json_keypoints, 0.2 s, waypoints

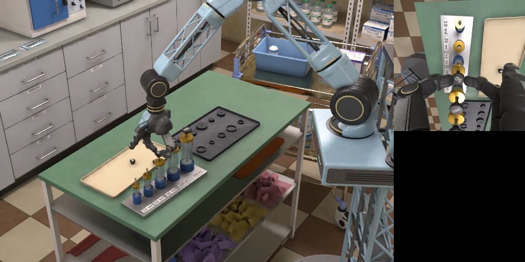R 723 9 168, 0 0 -100, 80 -60 0, 19, tips 0 -24 158, 30 106 172, 0 19 160, -30 95 176. Camera 464 1643 1300, 6 -84 -53, -100 -7 0
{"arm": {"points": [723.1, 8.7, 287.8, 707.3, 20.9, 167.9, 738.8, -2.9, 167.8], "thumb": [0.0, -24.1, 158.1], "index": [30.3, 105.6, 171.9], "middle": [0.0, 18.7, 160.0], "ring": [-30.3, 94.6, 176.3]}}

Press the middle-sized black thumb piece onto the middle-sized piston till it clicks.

{"arm": {"points": [721.9, 9.7, 300.7, 712.1, 17.4, 180.7, 732.0, 2.4, 180.7], "thumb": [0.0, -14.1, 153.1], "index": [30.3, 108.6, 170.2], "middle": [0.0, 2.9, 152.5], "ring": [-30.3, 94.4, 176.3]}}
